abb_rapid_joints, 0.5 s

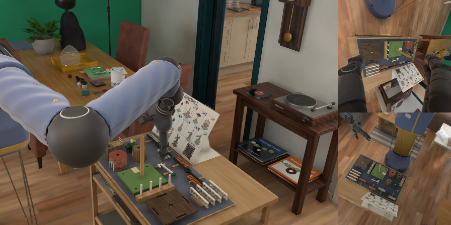R joints 32 95 -29 128 -64 26 47, 516 -432 439, 10 53 -84, 4 84 54, 152, tips 0 -92 177, 15 90 178, -15 90 178. Torso joints 920. Base. Camera -174 -1420 1126, 55 71 -44, 80 -60 4
MoveAbsJ [31.8,95.4,-29.1,128.1,-63.5,26.3,46.7], vmax, fine, tool0;
g_MoveTo 152.3;
Set_thumb [0.0,-91.8,176.7];
Set_index [15.2,90.2,178.2];
Set_middle [-15.2,90.2,178.2];
Set_torso [919.9];
Set_base [0.0,0.0,0.0];

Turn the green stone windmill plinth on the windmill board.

MoveAbsJ [31.7,93.4,-29.3,127.8,-63.7,25.6,46.6], vmax, fine, tool0;
Set_thumb [0.0,-91.7,176.7];
Set_index [15.2,90.1,178.2];
Set_middle [-15.2,90.1,178.2];
Set_torso [917.9];
Set_base [0.1,0.1,0.0];
